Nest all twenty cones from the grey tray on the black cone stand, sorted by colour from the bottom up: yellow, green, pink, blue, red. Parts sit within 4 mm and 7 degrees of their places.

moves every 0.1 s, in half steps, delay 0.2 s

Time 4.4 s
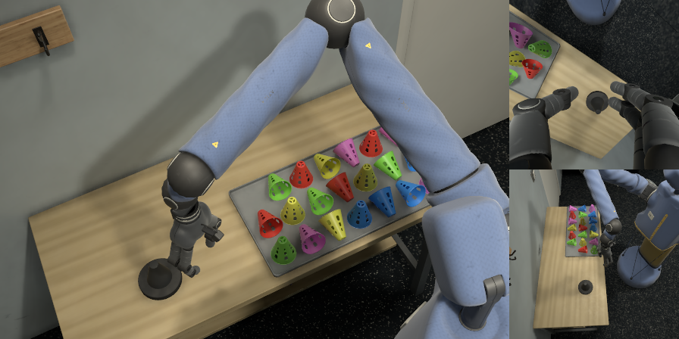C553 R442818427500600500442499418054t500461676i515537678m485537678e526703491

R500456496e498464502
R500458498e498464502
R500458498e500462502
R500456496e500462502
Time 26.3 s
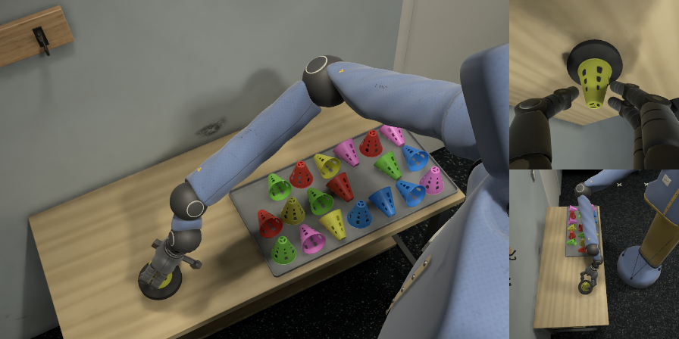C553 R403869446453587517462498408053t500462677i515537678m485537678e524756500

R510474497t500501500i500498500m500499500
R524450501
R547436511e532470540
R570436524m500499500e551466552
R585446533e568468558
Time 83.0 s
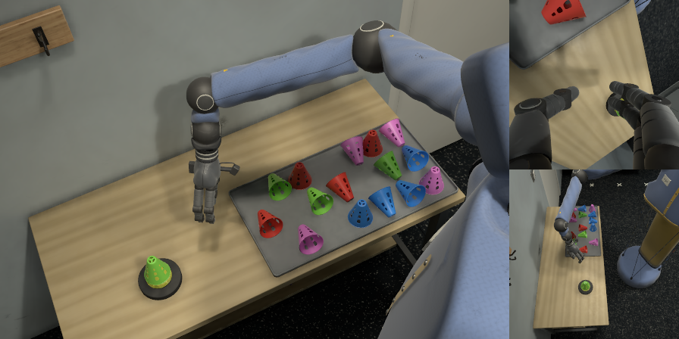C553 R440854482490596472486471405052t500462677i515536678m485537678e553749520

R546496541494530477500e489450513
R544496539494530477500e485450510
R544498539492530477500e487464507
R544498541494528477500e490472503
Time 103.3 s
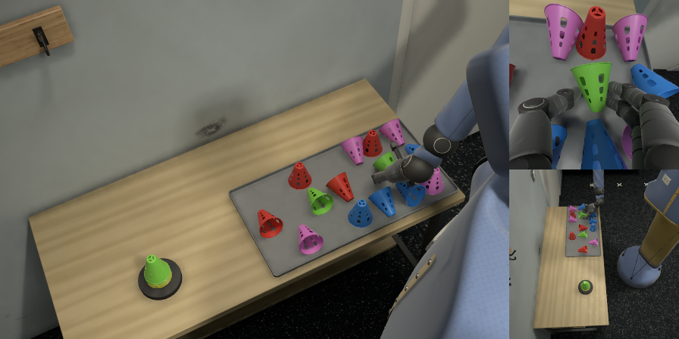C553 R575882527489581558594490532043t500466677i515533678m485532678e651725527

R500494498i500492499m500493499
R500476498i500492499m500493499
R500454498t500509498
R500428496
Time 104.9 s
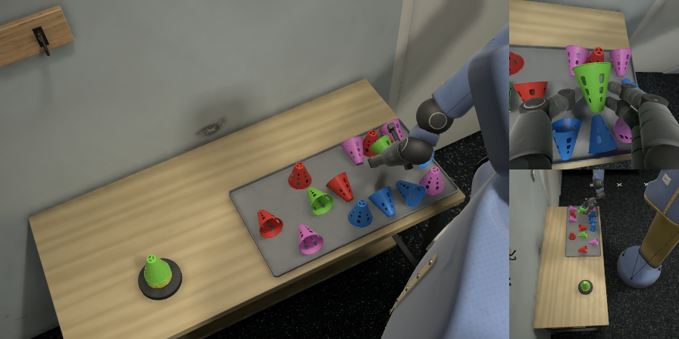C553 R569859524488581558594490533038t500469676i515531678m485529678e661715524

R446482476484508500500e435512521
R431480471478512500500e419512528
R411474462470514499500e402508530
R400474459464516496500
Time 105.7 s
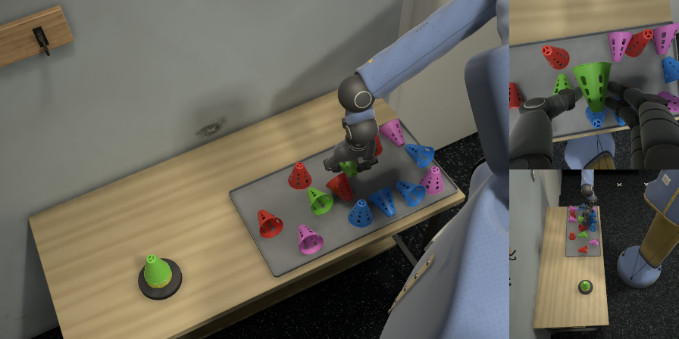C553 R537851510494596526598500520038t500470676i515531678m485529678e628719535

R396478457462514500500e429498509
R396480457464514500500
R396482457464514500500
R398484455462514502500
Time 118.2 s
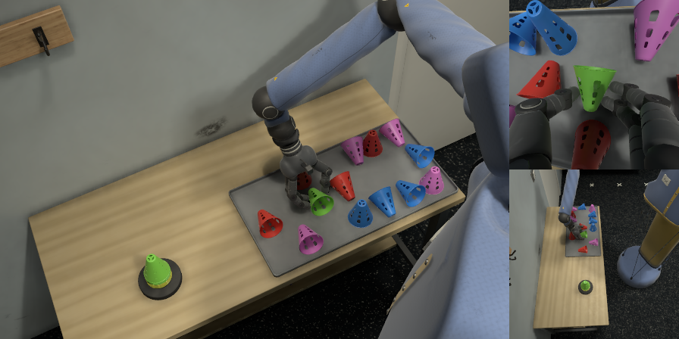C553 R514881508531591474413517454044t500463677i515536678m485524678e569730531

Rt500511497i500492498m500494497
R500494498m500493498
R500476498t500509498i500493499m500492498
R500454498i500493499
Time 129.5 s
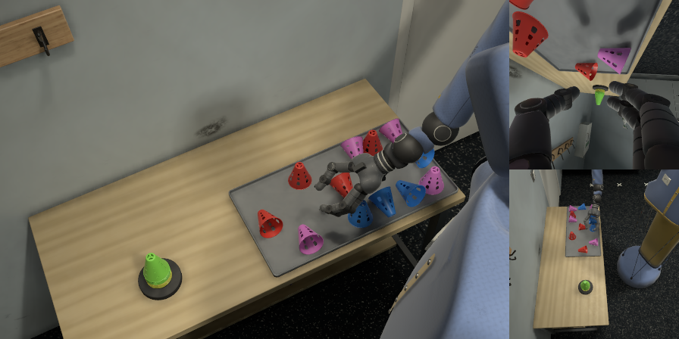C553 R521852486419558488522510403049t500463677i515535678m485535679e646714531

R607496535500492484500e618474434
R605498535500492484500
R603498537502492484500
R602498539502492482500
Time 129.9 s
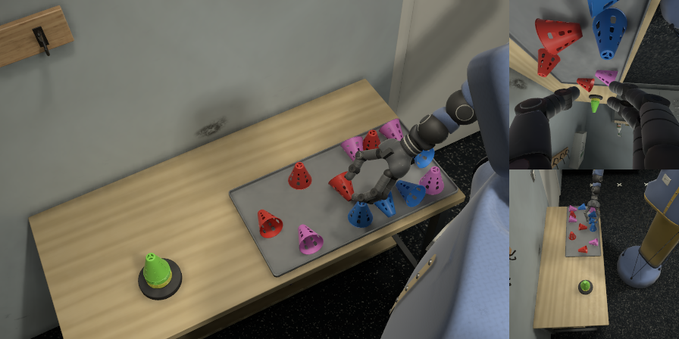C553 R546852495428567484528507404049t500463677i515535678m485535679e673707519

R605500537502492482500
R605502535502492484500
R607504535502492484500
R605504537500492482500
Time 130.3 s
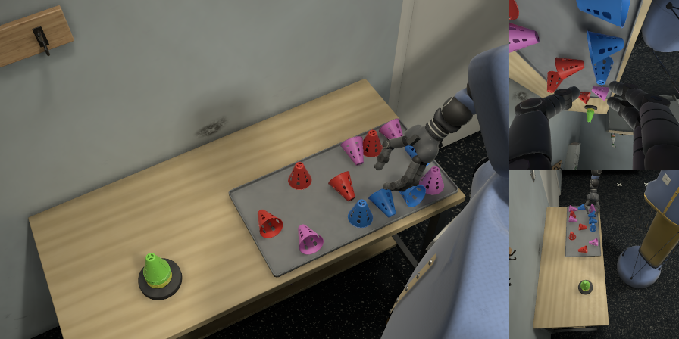C553 R568852503437575481534505406049t500463677i515535678m485535679e689702508

R603506537500492482500e516464486
R603510535502492484500
R601516533501494486500
R579516529501496490500
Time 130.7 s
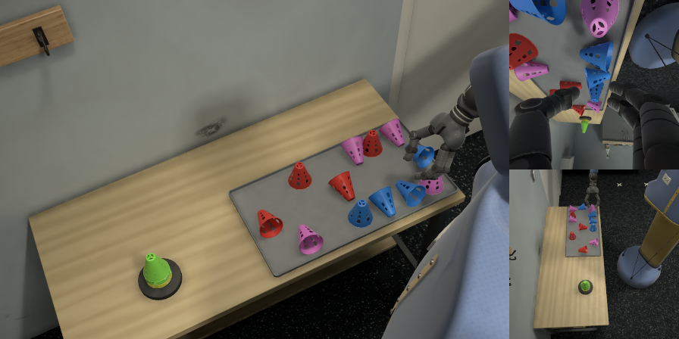C553 R590853511446582479540502408049t500463677i515535678m485535679e698696501

R556514518
R531508509
hold
hold
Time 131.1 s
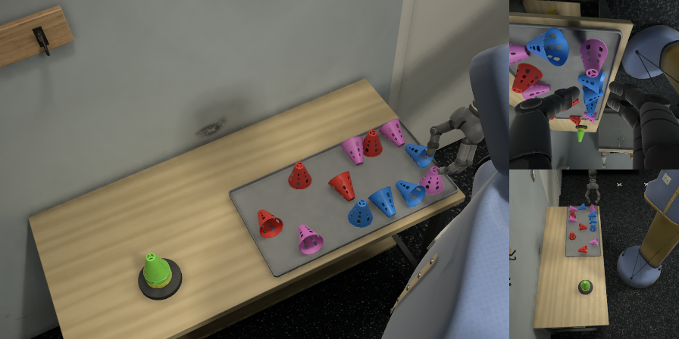C553 R606857517451585478542500409049t500463677i515535678m485535679e699692499

R500498498
R500500498
R498516502
R495538508
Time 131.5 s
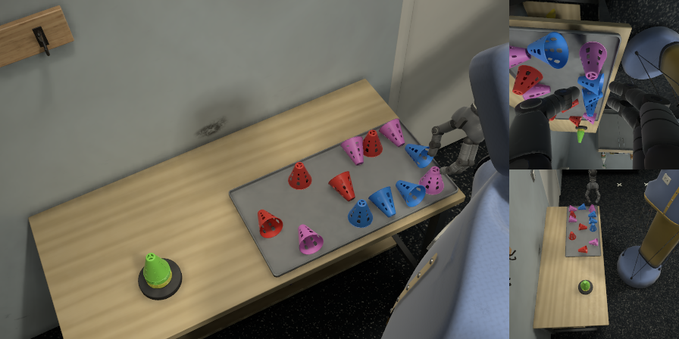C553 R606858517452585478542500409049t500463677i515535678m485535679e700692499

R495554508
R496558504
R498552500
R500540498
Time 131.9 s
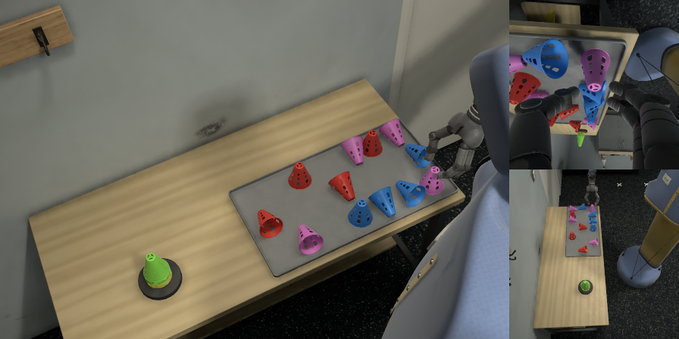C553 R605867518452585477542500409049t500463677i515535678m485535679e694696504

R502522496
R500506496
hold
hold
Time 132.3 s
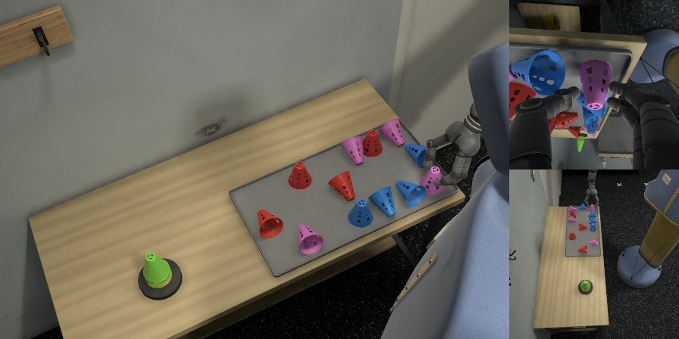C553 R605875519452585478542500409049t500463677i515535678m485535679e687700510

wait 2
Rt500505500i500494499m500494499
hold
Rt500505500i500494500m500494500
Rt500505500i500495500m500495500
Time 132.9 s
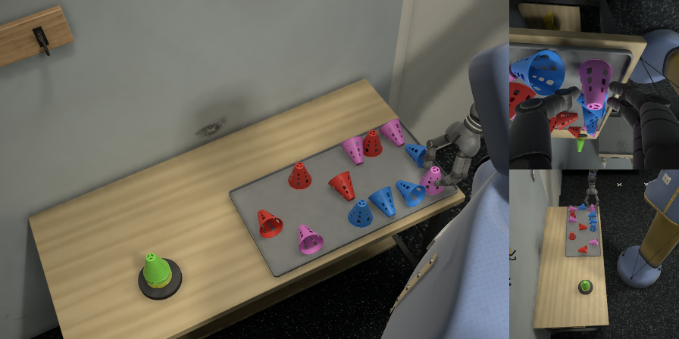C553 R605875519452585478542500409047t500464677i515534678m485534678e687700510

Rt500501500i500495500m500495500
Ri500501500m500495500
Rt500499500m500495500
Rm500495500
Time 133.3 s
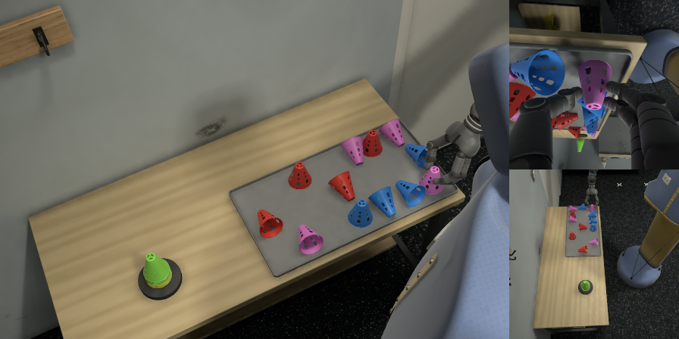C553 R605875518452585478542500409037t500469677i515529678m485527678e687700510

Rt500502499i500498499m500499499
Rt500506499i500495499m500498499
R500492498
R500480498t500506499m500497499
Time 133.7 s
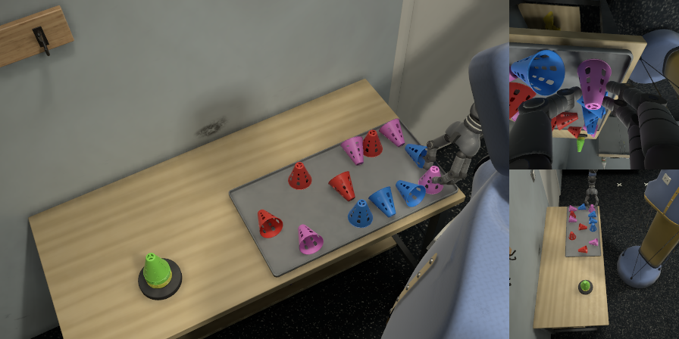C553 R605875519452585478542500409036t500468677i515529678m485524678e687700510

R500462498t500506498i500495499m500496499
R498444498t500506498m500495499
R500434498
R500426498t500507498i500494498m500494498
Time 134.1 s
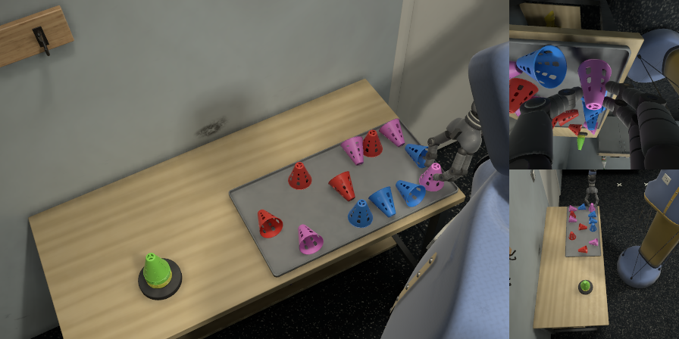C553 R605870519452585478542500409034t500470676i515528678m485524678e690698507

R498430498t500508498i500493498m500494498
R498444498t500509498i500492498m500493498
R498464498
R500484498t500508498i500493499
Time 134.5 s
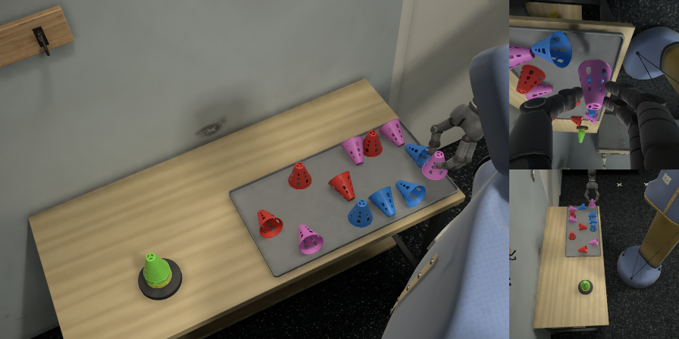C553 R605855519452585479542501409033t500470676i515528678m485523678e699691500

R500494500t500506498i500495499m500496499
hold
hold
R475490489
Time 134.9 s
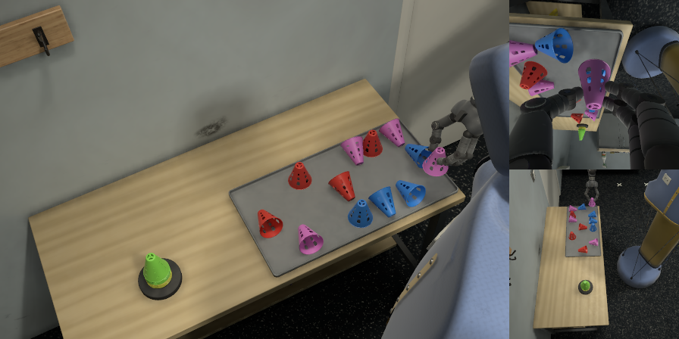C553 R605852519452585478542500409032t500470676i515527678m485523678e701689497

R450482481
R423476472
R405476466
R397478463
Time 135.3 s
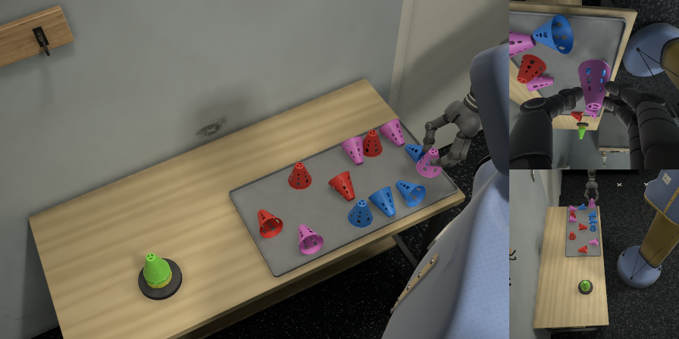C553 R600851517452585478542500409032t500470676i515527678m485523678e700690498

R395480463e466530533
R395482463
R395482463
R396482461
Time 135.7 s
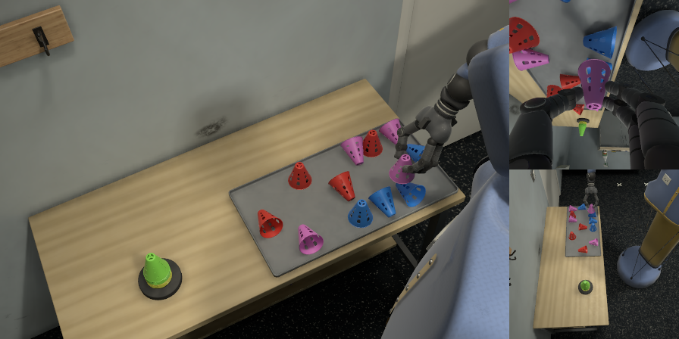C553 R576846508452585478542500409032t500470676i515527678m485523678e694694504

R398484461502498498500
R393484463
R393484463
R396486461
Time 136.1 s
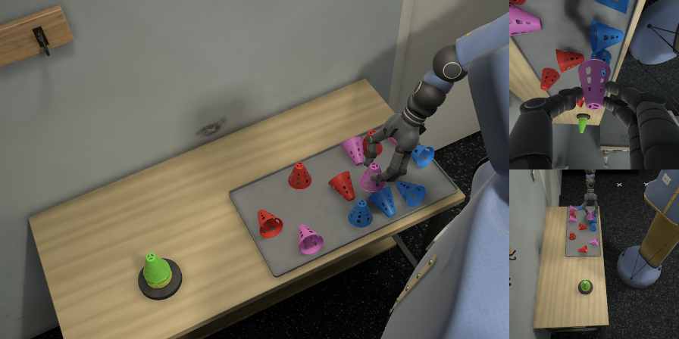C553 R554843500453585478543501410032t500470676i515527678m485523678e682701513

R396486461
R395486463e411530543
R395486463
R395486463
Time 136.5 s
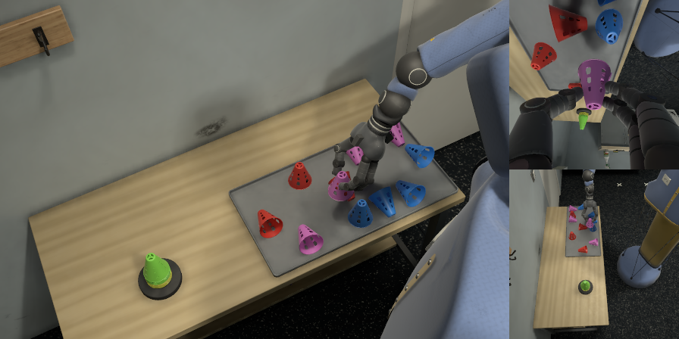C553 R531841492453585478543500410032t500470676i515527678m485523678e666709523

R396488461
R395486463502500500500
R398488461e393522527
R396490461
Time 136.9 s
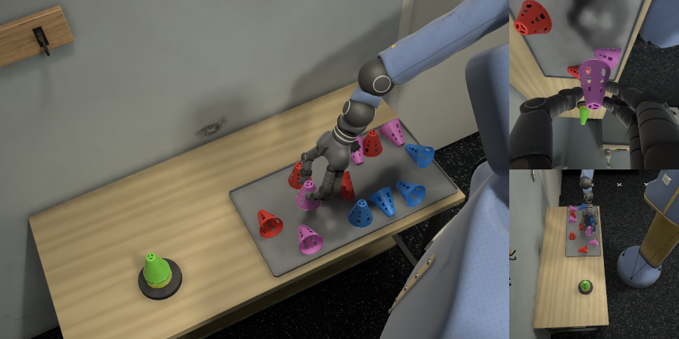C553 R511839486453585478543500410032t500470676i515527678m485523678e645715531

R393490463
R398490461
R396490461502500500500
R396490461502500498500e383516504
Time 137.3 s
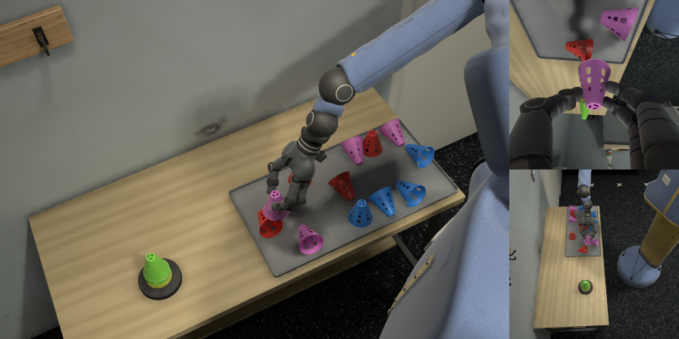C553 R488837478453586478543501410032t500470676i515527678m485523678e621720536

R395492463e383510500
R395492463i500493498m500495499
R396492461i500494498
R396492461t500507498i500493498m500494498
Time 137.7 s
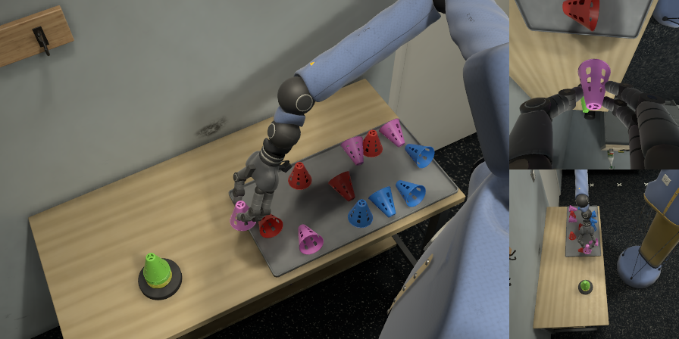C553 R463836469454586479543500410032t500470676i515527678m485523678e595724536

R396494461502500500500t500506498i500494498m500495498e390510478
R395498463t500506499m500496499e392508474
R395498463t500507499m500496499e396510471
R398502461t500508498i500494498m500495499e399516465
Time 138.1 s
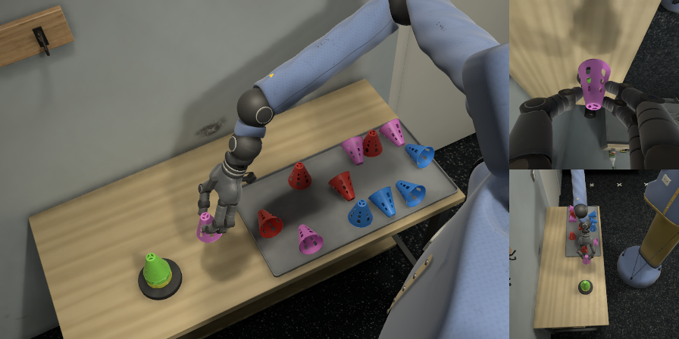C553 R443835461454586479543500410032t500470676i515527678m485523678e571727533

R396502461502500500500t500509497i500493498m500494498e400514461
R399506463e404514458
R407510466t500509497i500492498m500493498e414516457
R429514472t500509498e434516463
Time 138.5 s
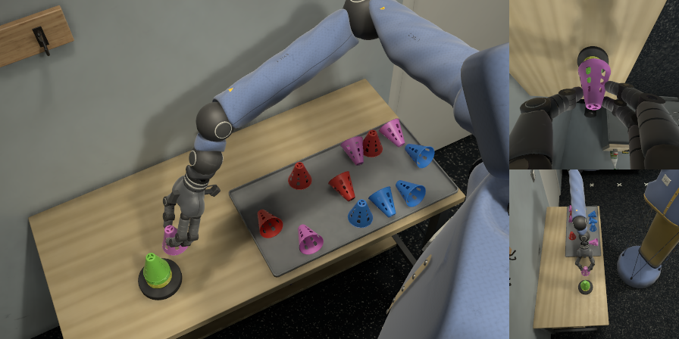C553 R417836452455587479544501410032t500471676i515527678m485523678e548729525

R452512481
R477506491
R492500495t500508498i500493498m500495499
Rt500506499i500494499m500496499
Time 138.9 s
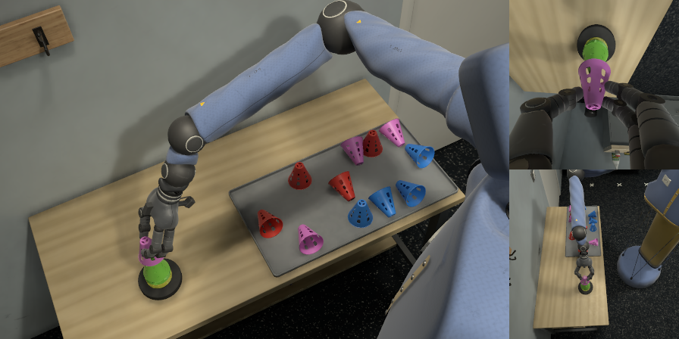C553 R403839447455587479544501410032t500471676i515527678m485522678e534731517

hold
R500500498
R500518496t500507498
R500538496498500500500
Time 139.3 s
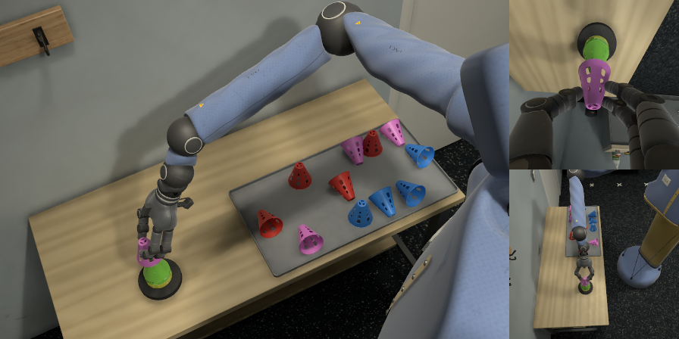C553 R403839447455587479543501410032t500470677i515527678m485523678e533732516

R500554496
R500560498
R500552496500500500500
R500538496t500508498i500493498m500494499
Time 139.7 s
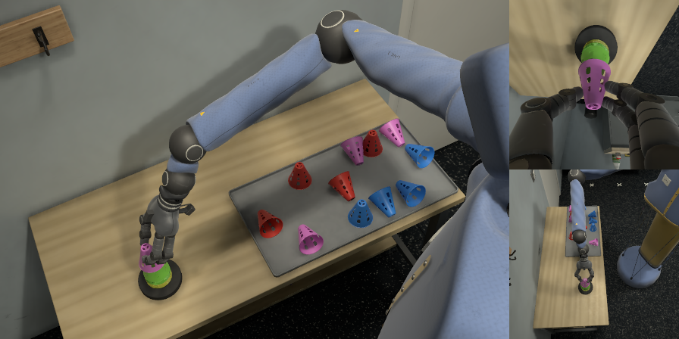C553 R403849447455587478544500410032t500470677i515527678m485523678e532736515

R502528496t500507498i500494498m500495499e495514491
R502524498
R500514498
hold
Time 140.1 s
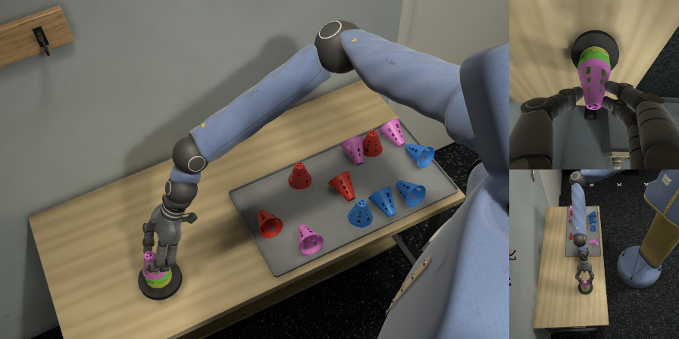C553 R403857447455587478544500410032t500470677i515527678m485523678e532742512

R502500498
hold
hold
Rt500505499i500495499m500497499
Rt500502500i500498500m500499500
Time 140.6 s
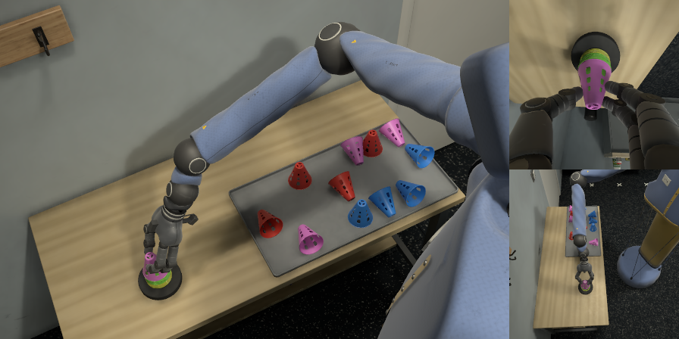C553 R403859447455587478543500410033t500470677i515527678m485523678e532743512

Rt500499500i500501500m500501500
Rt500498500i500502500m500502500
Rt500497500i500503500m500503500
Rt500496500i500504500m500504500
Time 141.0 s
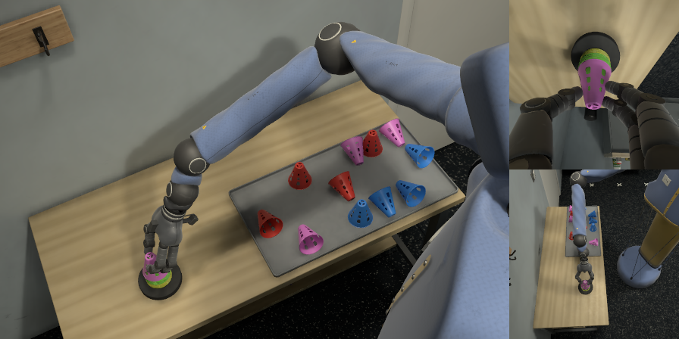C553 R403859447455587478543500410035t500468677i515528678m485524678e532743512

Rt500493500i500507500m500512500
Rt500496500
hold
hold
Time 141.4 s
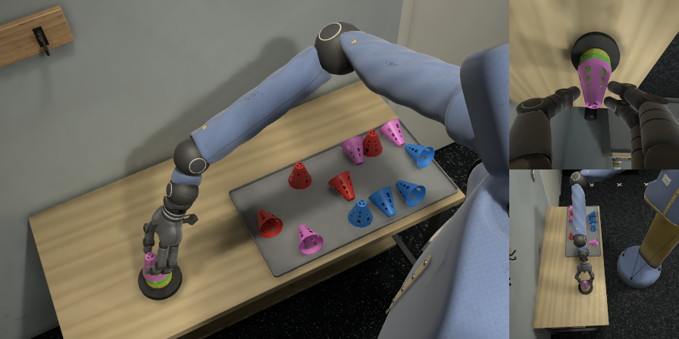C553 R403859447455587478543500410048t500463677i515534678m485532679e532743512

hold
hold
R519486508
R544478523
R570476542504494498500
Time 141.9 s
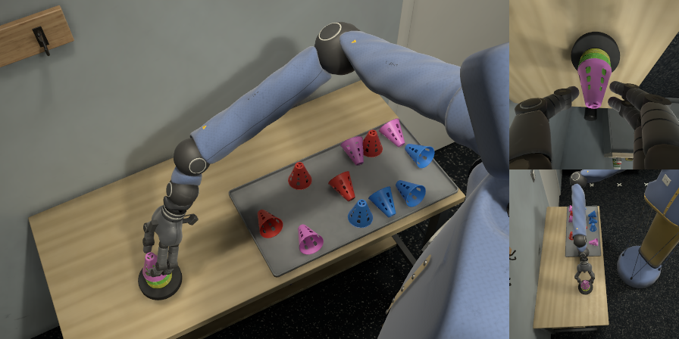C553 R403859447455587478543500410052t500462677i515536678m485537678e532743512

R585480549511486495500
R591484552515480494500e554456540
R591488552515478494500e551454536
R595490554515478492500e557458534
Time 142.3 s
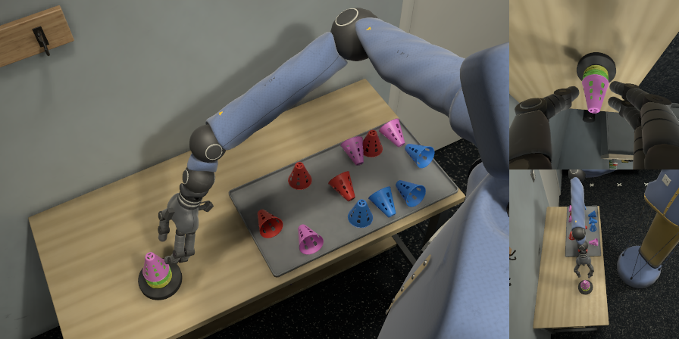C553 R416855456457588480547503412052t500462677i515536678m485537678e543738520

R595490556517478492500e555462530
R595492556517478492500e555462528
R595494554517478492500e558462526
R595494554517478492500e556466522
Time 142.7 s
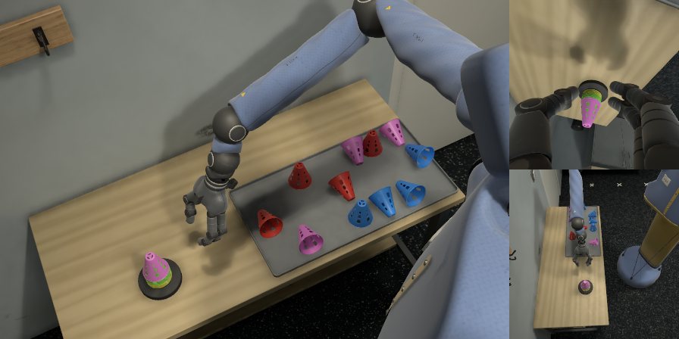C553 R436853468463592484561511421052t500462677i515536678m485537678e556729528

R597494555517478492500e560468520
R595494554517478492500e560470518
R595496554517478492500e563472517
R595496554517478492500e565474515
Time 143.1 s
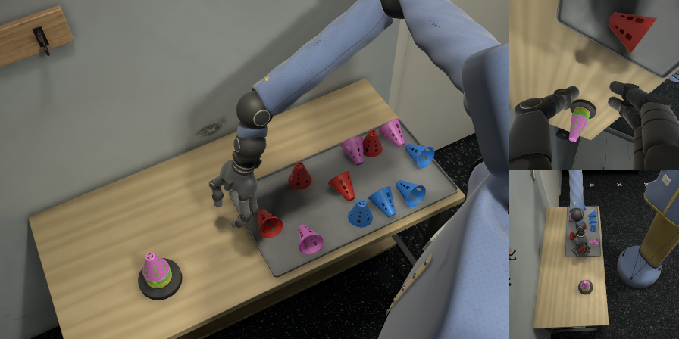C553 R457852481470595491573517434052t500462677i515536678m485537678e569721533

R593494556517478492500e565474513
R595498554517478492500e565480509
R595498554517478492500e572482508
R595498552517478492500e572482506
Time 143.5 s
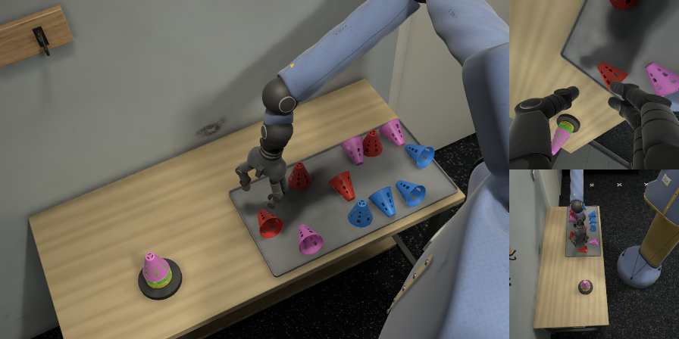C553 R477852494475597498583520449052t500462677i515536678m485537678e584715537

R593498554517480494500e576480504
R595498554517480494500
R597498555517478492500
R595500552517478492500
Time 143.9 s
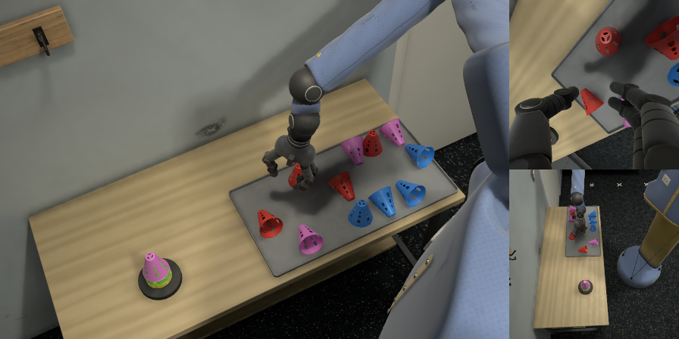C553 R495852505479598506591521464052t500462677i515536678m485537678e600710538

R597500555517480494500e587486491
R595500552517480494500e590490487
R595500552517478492500e601508481
R595502554517478492500e607510477
